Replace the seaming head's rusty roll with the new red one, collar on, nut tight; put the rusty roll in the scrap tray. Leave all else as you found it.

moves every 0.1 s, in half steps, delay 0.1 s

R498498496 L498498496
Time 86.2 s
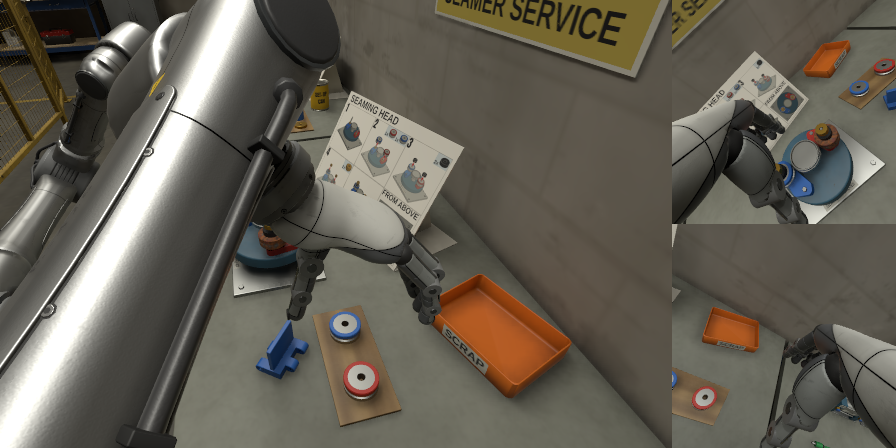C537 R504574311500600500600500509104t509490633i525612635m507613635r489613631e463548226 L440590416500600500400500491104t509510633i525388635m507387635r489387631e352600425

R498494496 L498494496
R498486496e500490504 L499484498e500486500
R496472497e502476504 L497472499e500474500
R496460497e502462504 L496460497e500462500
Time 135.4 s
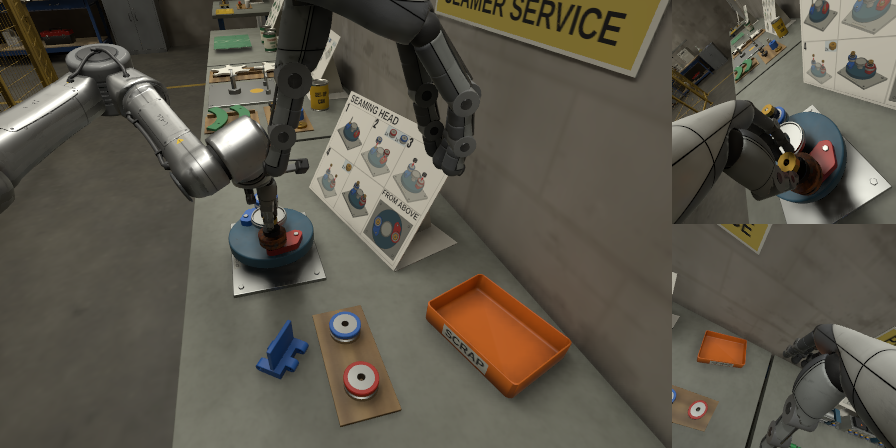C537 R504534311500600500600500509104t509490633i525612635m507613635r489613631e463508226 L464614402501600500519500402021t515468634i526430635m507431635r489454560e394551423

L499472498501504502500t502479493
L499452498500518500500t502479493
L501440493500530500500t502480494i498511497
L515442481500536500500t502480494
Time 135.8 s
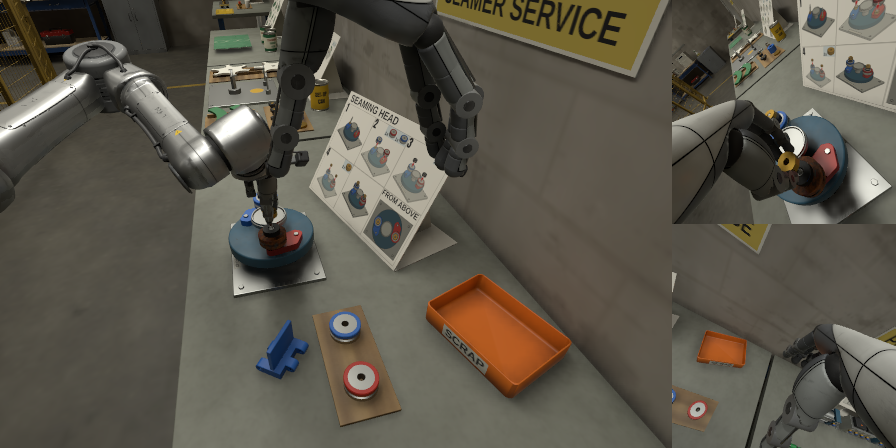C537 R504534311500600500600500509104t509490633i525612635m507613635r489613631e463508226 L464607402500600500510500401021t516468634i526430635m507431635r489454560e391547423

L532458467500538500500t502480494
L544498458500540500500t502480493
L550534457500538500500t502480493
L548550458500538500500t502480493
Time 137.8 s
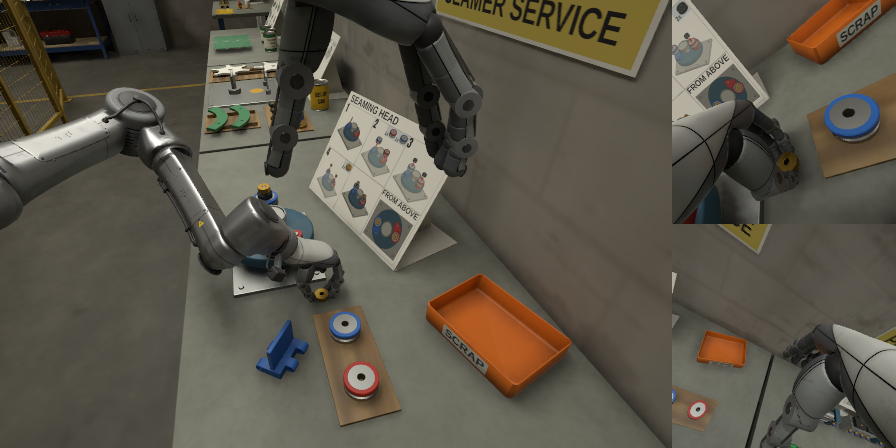C537 R504534311500600500600500509104t509490633i525612635m507613635r489613631e463508226 L489648381500600500411500454021t516468634i526430635m506431635r489454560e399571423

L497498499t501487496i498508497m501505498
Lt501487496
Lt501487496
Lt501493498i499504499m500502499
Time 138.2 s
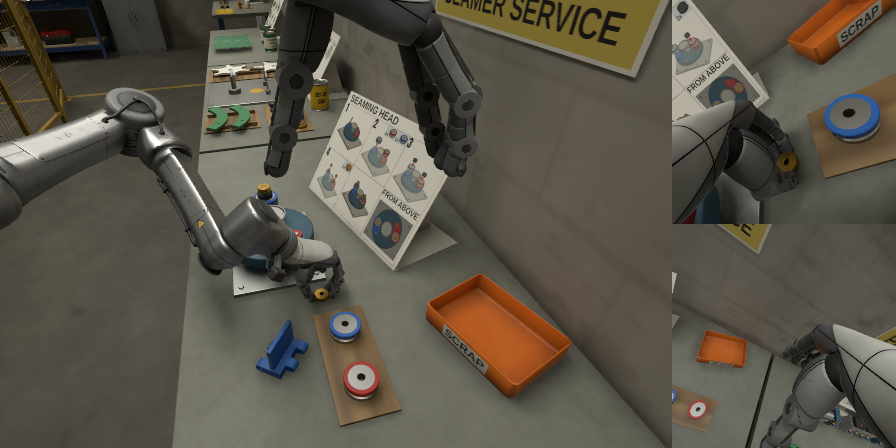C537 R504534311500600500600500509104t509490633i525612635m507613635r489613631e463508226 L489648381500600500412500453022t515468634i526430635m507431635r489454560e399571423

Lt500499500i500500501m499500500
Lt500500501i500499500m499499500
Lt500501500i500499500
Lm500499500
Lt500501499i500498500m500498500
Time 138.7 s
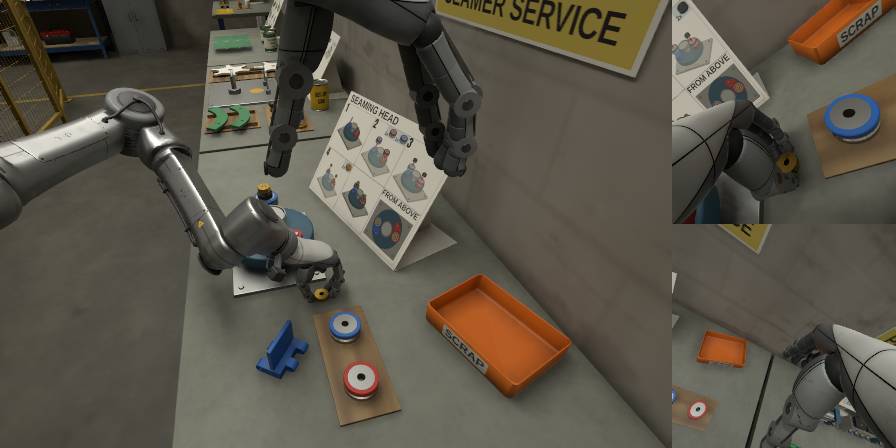C537 R504534311500600500600500509104t509490633i525612635m507613635r489613631e463508226 L489648381500600500412500453026t515470634i526428635m506429635r489454560e399571423

L499484498t499505499i500494500m500494500r500501501
L499460498t499509500i500491500m500491500r500502505
L497432499500504500500t499509500m501492500r500501506
L494412501500510500500r500501506e483442502
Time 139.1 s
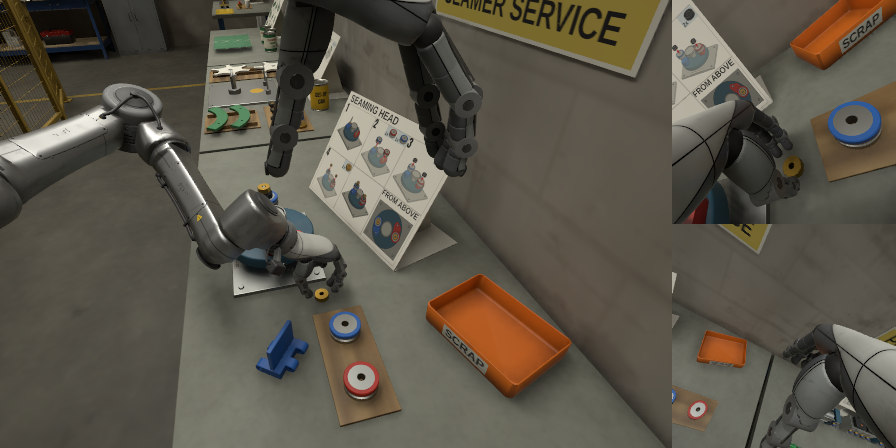C537 R504534311500600500600500509104t509490633i525612635m507613635r489613631e463508226 L489640381500600500411500454042t514478634i526420635m506421635r489455564e398567423

L485398506500512500500r500501506e467426506
L475394516500514500500r500501505e452422503
L461398530500514500500e430416501
L448408542500514500500
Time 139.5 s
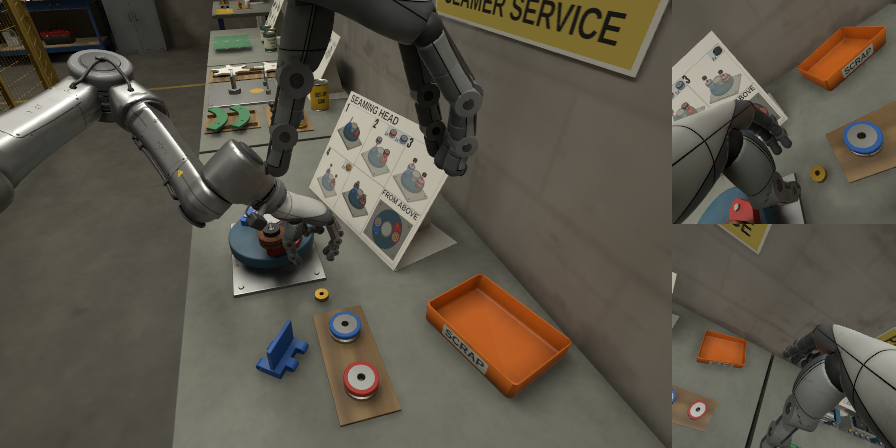C537 R504534311500600500600500509104t509490633i525612635m507613635r489613631e463508226 L484619385500600500407500463045t514480634i526419635m507419635r489456571e386549424

L440414548500512500500
L434420551500512500500
L433436552501514502500
L431462553499514503500
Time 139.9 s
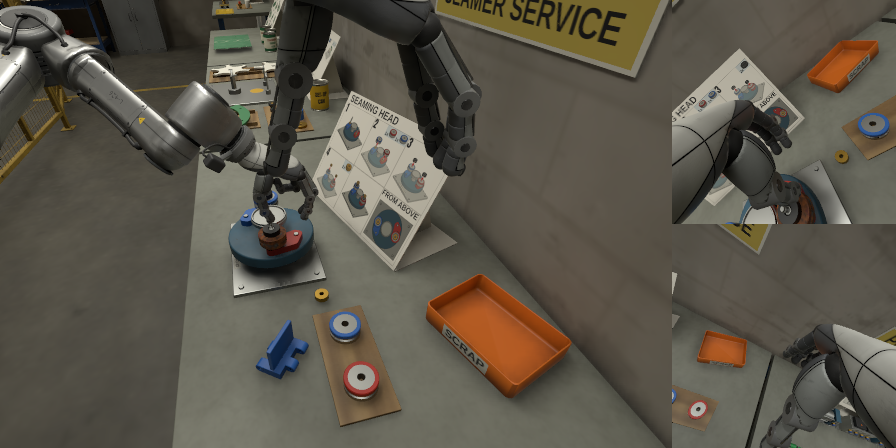C537 R504534311500600500600500509104t509490633i525612635m507613635r489613631e463508226 L473604395501600500404501471045t514480634i526419635m507419635r489456571e369536422

L446506543498512501500
L472554524500512500500
L490576507500514500500
L497570499500514500500
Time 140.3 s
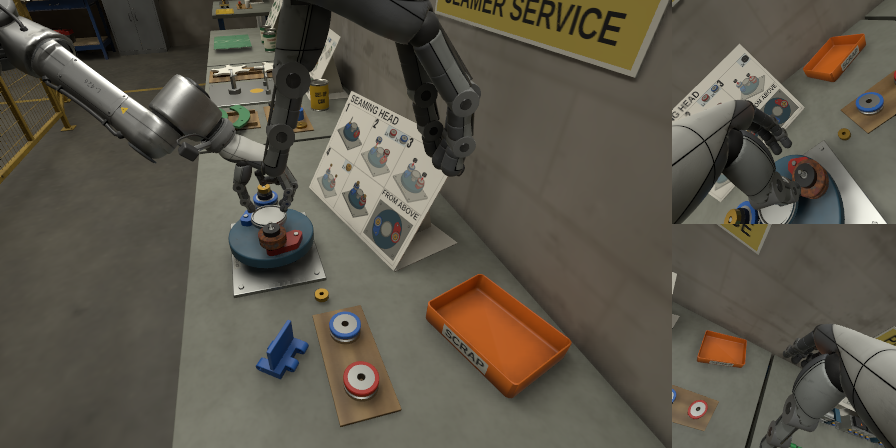C537 R504534311500600500600500509104t509490633i525612635m507613635r489613631e463508226 L464611402500600500402500483045t514480634i526419635m507419635r489456571e358529418

L498550496500510500500
L496532497
L496516497
hold
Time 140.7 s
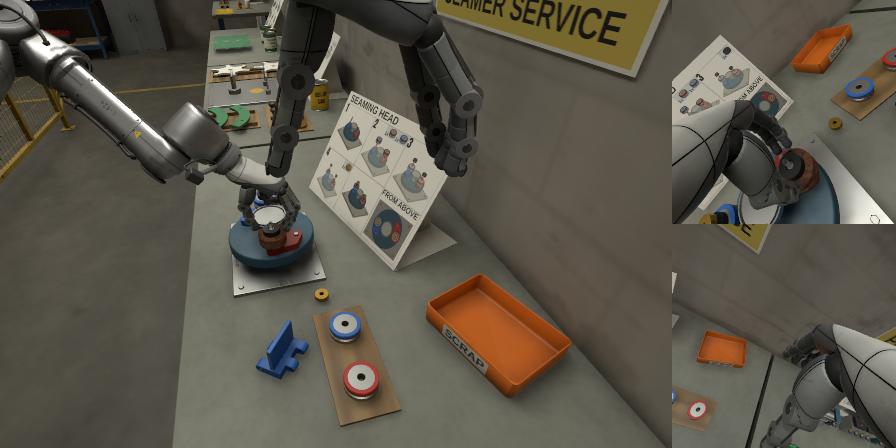C537 R504534311500600500600500509104t509490633i525612635m507613635r489613631e463508226 L464620402500600500401500487045t514480634i526419635m507419635r489456571e360531419

hold
hold
hold
Lt500498500i499502500m500501500
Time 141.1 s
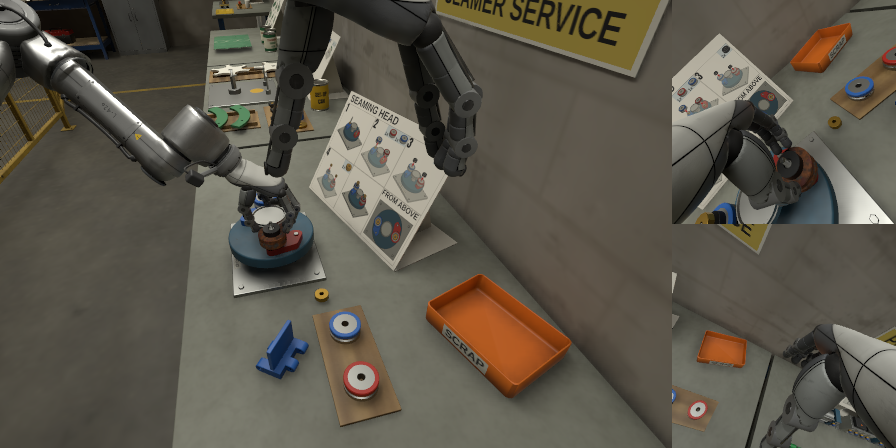C537 R504534311500600500600500509104t509490633i525612635m507613635r489613631e463508226 L464620402500600500401500487045t514480634i526419635m507419635r489456571e360531419

Lt501495500i499505500m500504500
Li500505500
Lt501496500i500505500m500504500
Lt500497500i500505500m500504500
Lt500497500i500505500m500504500
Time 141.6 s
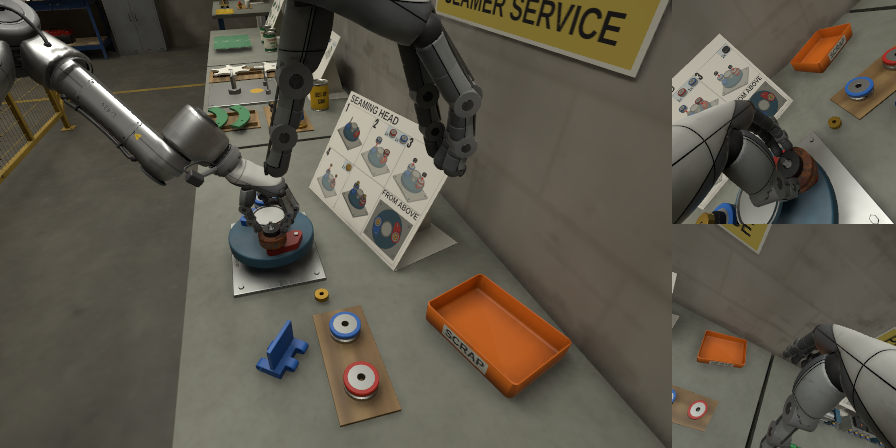C537 R504534311500600500600500509104t509490633i525612635m507613635r489613631e463508226 L464620402500600500401500487036t514476634i526424635m507423635r489456571e360531419

Lt500497500i500505500m500504500
L498496496t500500501i500499500m500504500
L498484496t500501500m500504500
L496472497t500497499i500503499m500501500
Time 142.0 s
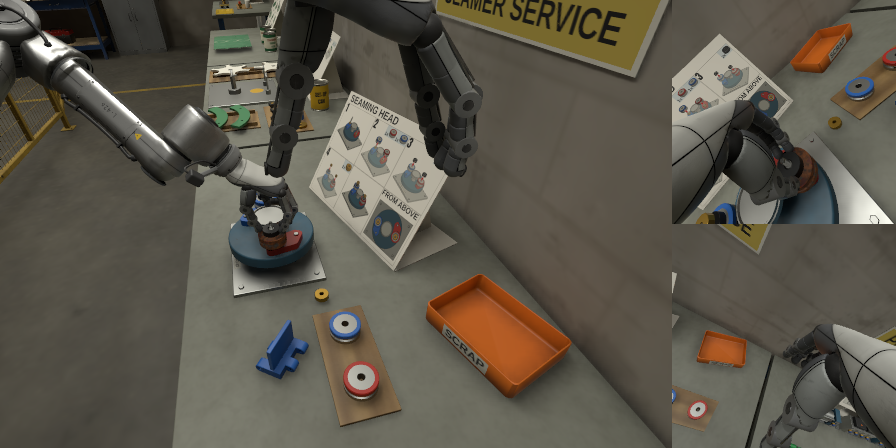C537 R504534311500600500600500509104t509490633i525612635m507613635r489613631e463508226 L464619402500600500401500487032t514475634i526426636m507428635r489456571e360531419

L496460497500504500500t501490498i499507499m500503499r500500498
L498448496500508500500t501485497i499510498m499505498r500500497
L500430496500510500500t501485496i499509498m499506497r500500497
L502420487500510500500t499505502i501498501m500499501r500500502
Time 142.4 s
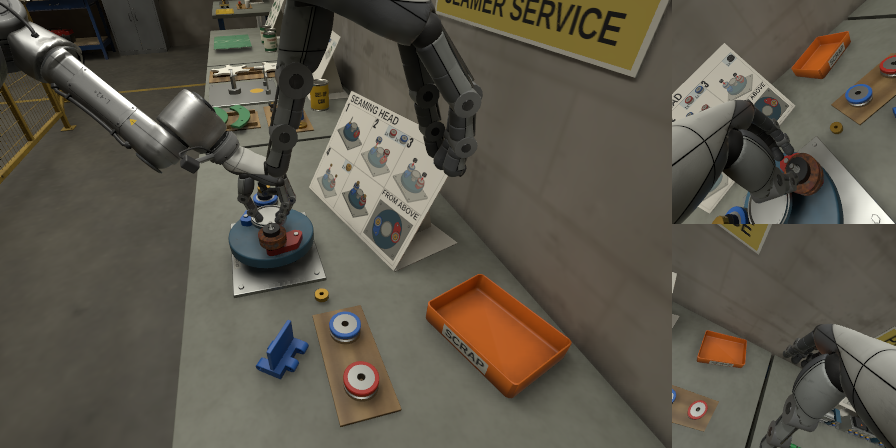C537 R504534311500600500600500509104t509490633i525612635m507613635r489613631e463508226 L464610402500600500400500491014t516464632i525434634m507432634r489456569e356527417

L510448459500510500500t499507503i501498502m501500502
L518492427500510500500t499505503i501500502m501501502
L521536416501510502500t500497500i500504500m500504500
L522562418500510500500t501494500i500506500m500505500
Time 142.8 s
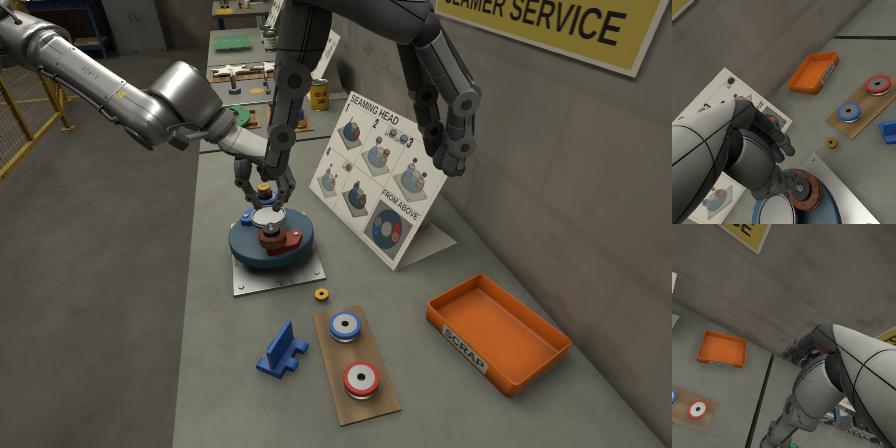C537 R504534311500600500600500509104t509490633i525612635m507613635r489613631e463508226 L467603392500600500400500498017t516467634i526435636m507434635r489456571e361530419

L522576422500510500500t501495500i500506500m500504500
L518580427500510500500t501496500i500505500m500504500
L513588439499510498500t501496500i500506499m500505500
L509594454499510498500t501496500m500505500e561570513
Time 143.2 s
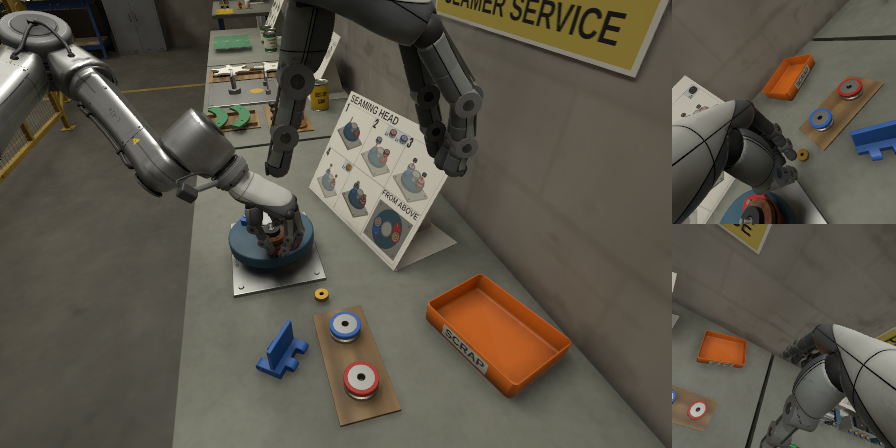C537 R504534311500600500600500509104t509490633i525612635m507613635r489613631e463508226 L471620376499600500400499506005t517461634i526441636m507439635r489456571e376544424

L504596473499510498500t501496500i500503500m500505500
L500590487499510498500t501496500m500504500
L498574496500510500500t501496500
L497554499500510500500t500496499i499503499m500502499
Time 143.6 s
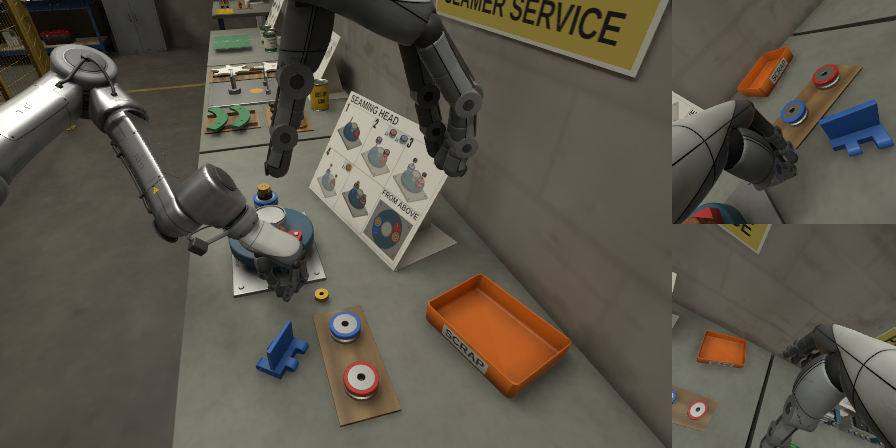C537 R504534311500600500600500509104t509490633i525612635m507613635r489613631e463508226 L473638371500600500401500512000t517457634i526444636m507444635r489456571e382554425

L497536499t501490496i498506497m499505497r500500497
L496522497t501490496
L499508498t500497499i499502499m500502500r500500497
L499500498m500501500r500500497
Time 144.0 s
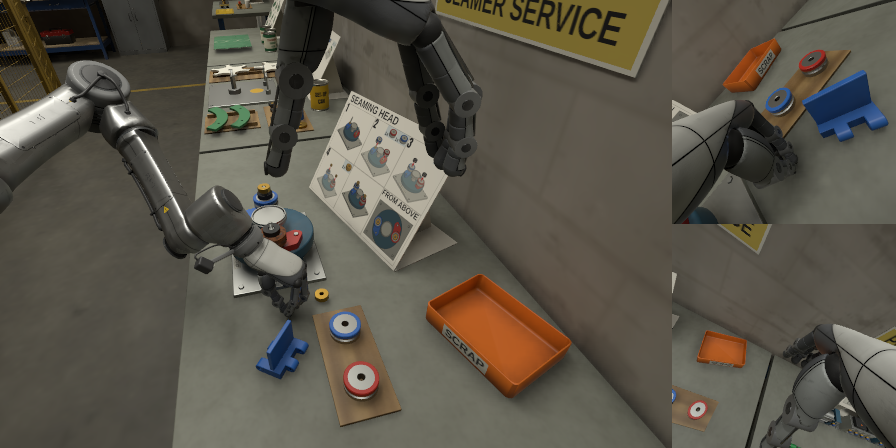C537 R504534311500600500600500509104t509490633i525612635m507613635r489613631e463508226 L472648371499600500401500516000t518455634i526445635m506447634r489456568e384560426

Lr500500497
Lt500497499r500499497
L497494499t500497499r500499499
L497470499t499503500i501496501m500494501r500500501
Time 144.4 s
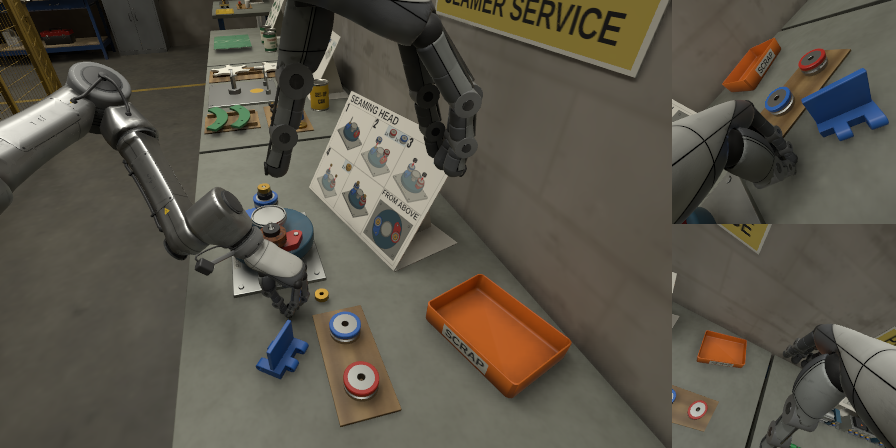C537 R504534311500600500600500509104t509490633i525612635m507613635r489613631e463508226 L473648371500600500401500516000t518456634i525445635m507446635r489456565e384560426

L499440498t497515501i502484502m500481502r500501504
L497416499t496523500i501475501m501476501r500501506
L496406502t497520500i500480500m500479500
L492400515500498500500t498512499i499488498
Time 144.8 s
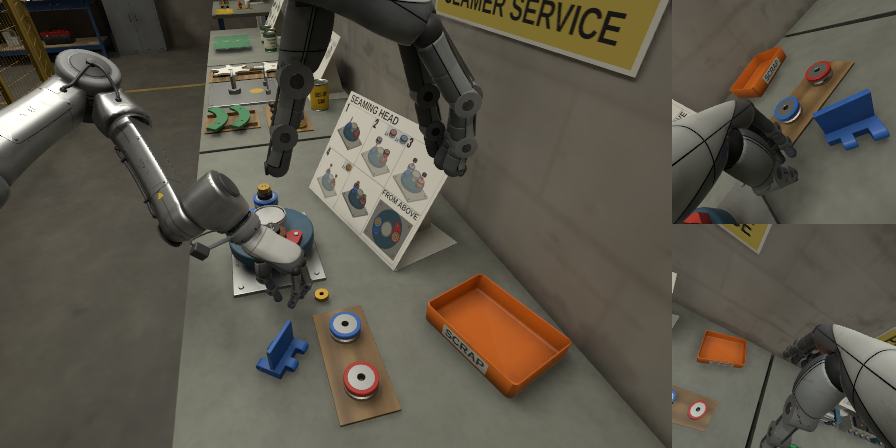C537 R504534311500600500600500509104t509490633i525612635m507613635r489613631e463508226 L473637372500600500401500516022t515468635i527431637m507430636r489456569e381553425

L487400532
L484404550500498500500
L479412563
L478420573500498500500
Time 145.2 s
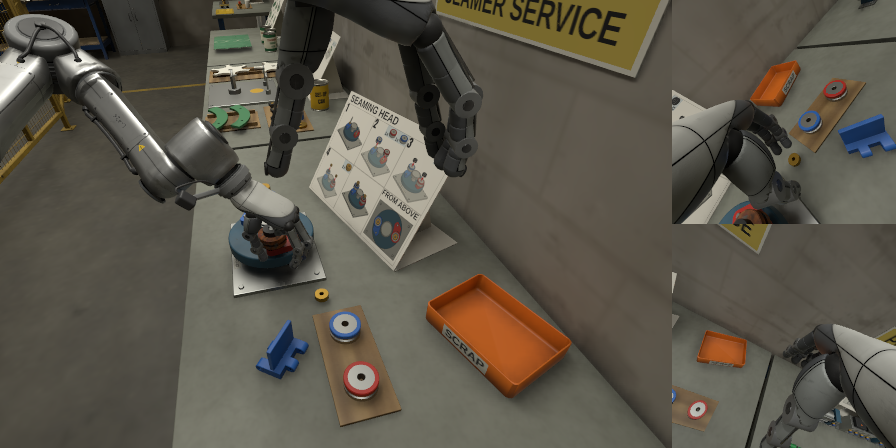C537 R504534311500600500600500509104t509490633i525612635m507613635r489613631e463508226 L470614380500600500401500515045t514480634i526419635m507419636r489456571e366535421

L477428576
L476452579501498502500
L477482576501498502500
L484530550
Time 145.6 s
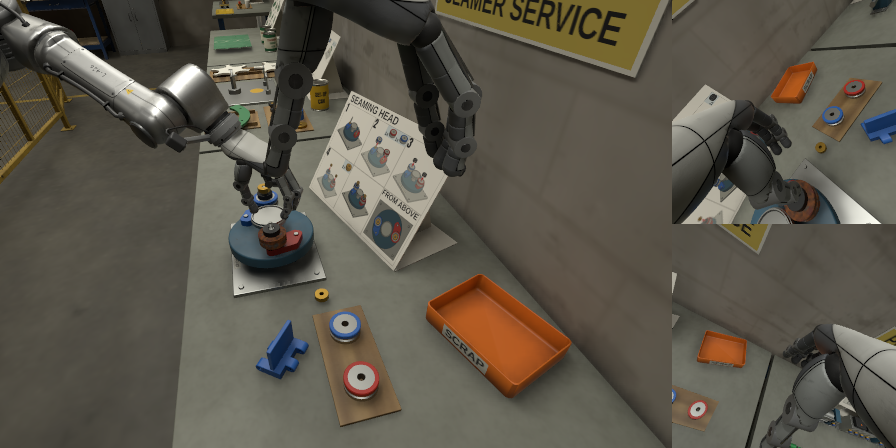C537 R504534311500600500600500509104t509490633i525612635m507613635r489613631e463508226 L466602395500600500401500514045t514480634i526419635m507419636r489456571e357528417

L493568520500496500500
L496576502
L496564497503498501500
L497544495
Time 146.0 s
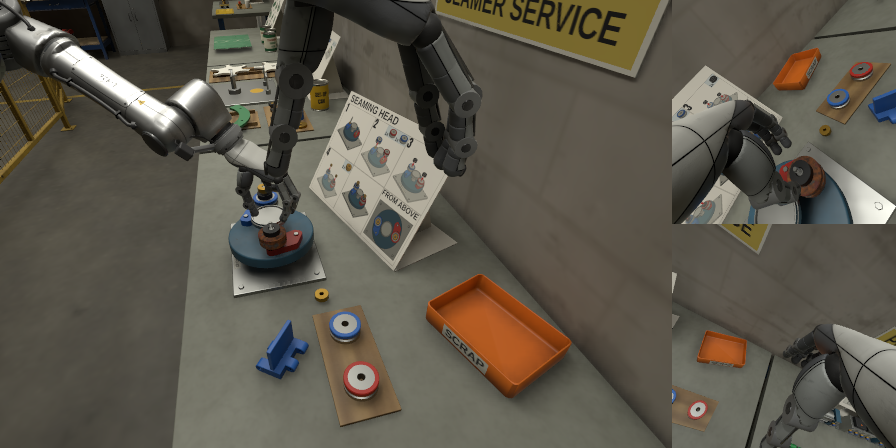C537 R504534311500600500600500509104t509490633i525612635m507613635r489613631e463508226 L464613402500600499401500512045t514480634i526419635m507419636r489456571e358528418

L498528496
L498514496
hold
hold
